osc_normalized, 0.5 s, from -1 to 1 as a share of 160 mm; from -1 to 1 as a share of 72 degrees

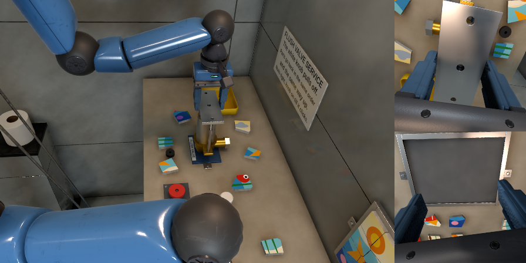R 328 -324 198, 0 0 -100, 0 100 0, 94. L 510 155 183, 0 0 -100, -99 16 0, 59. Base. Camera 253 -473 722, 25 68 -69, 96 -29 6

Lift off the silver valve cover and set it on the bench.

[0.000, 0.000, 0.000, 0.000, 0.000, 0.000, -1.00, -0.312, 0.445, -0.021, 0.000, 0.000, 0.000, -0.02, 0.000, 0.000, 0.000]
